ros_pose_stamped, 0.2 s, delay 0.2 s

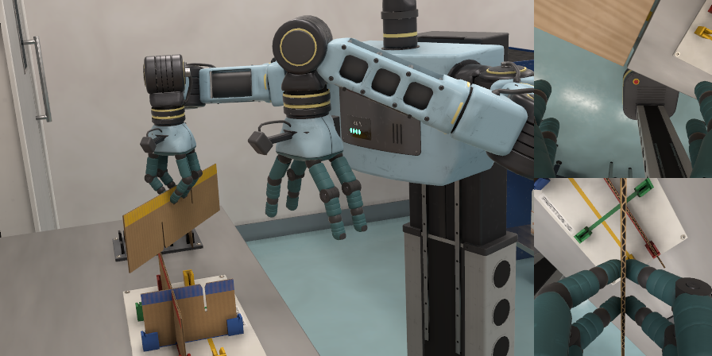R 420 -226 223, 1 -3 -100, 51 -86 3, 0, tips 19 -6 130, 19 6 130, -19 6 131, -19 -7 130. L 474 222 295, 0 0 -100, 0 -100 0, 112, tips 19 66 131, 19 -66 131, -19 -66 131, -19 66 131. Base. Camera 1075 920 607, -58 -77 -27, -78 62 -7
right_pose: {position: {x: 0.4202, y: -0.2264, z: 0.2225}, orientation: {x: 0.964, y: 0.266, z: 0.001, w: 0.014}}
right_gripper: {position: 0.0000}
right_thumb: {thumb_x: 0.0186, thumb_y: -0.0063, thumb_z: 0.1295}
right_index: {index_x: 0.0186, index_y: 0.0065, index_z: 0.1296}
right_middle: {middle_x: -0.0186, middle_y: 0.0059, middle_z: 0.1308}
right_ring: {ring_x: -0.0186, ring_y: -0.0066, ring_z: 0.1303}
left_pose: {position: {x: 0.4743, y: 0.2217, z: 0.2945}, orientation: {x: -1.000, y: 0.000, z: 0.001, w: 0.000}}
left_gripper: {position: 0.1117}
left_thumb: {thumb_x: 0.0186, thumb_y: 0.0661, thumb_z: 0.1310}
left_index: {index_x: 0.0186, index_y: -0.0661, index_z: 0.1310}
left_middle: {middle_x: -0.0186, middle_y: -0.0661, middle_z: 0.1310}
left_ring: {ring_x: -0.0186, ring_y: 0.0662, ring_z: 0.1310}
base: {forward: 0.0000, left: 0.0000, turn_left: 0.000}

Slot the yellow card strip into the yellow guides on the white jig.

right_pose: {position: {x: 0.4457, y: -0.1329, z: 0.2125}, orientation: {x: 0.851, y: 0.525, z: 0.009, w: 0.012}}
right_thumb: {thumb_x: 0.0186, thumb_y: 0.0111, thumb_z: 0.1193}
right_index: {index_x: 0.0186, index_y: -0.0200, index_z: 0.1122}
right_middle: {middle_x: -0.0186, middle_y: -0.0264, middle_z: 0.1085}
right_ring: {ring_x: -0.0186, ring_y: 0.0243, ring_z: 0.1093}
left_pose: {position: {x: 0.4744, y: 0.2223, z: 0.2943}, orientation: {x: -1.000, y: 0.000, z: 0.001, w: -0.001}}
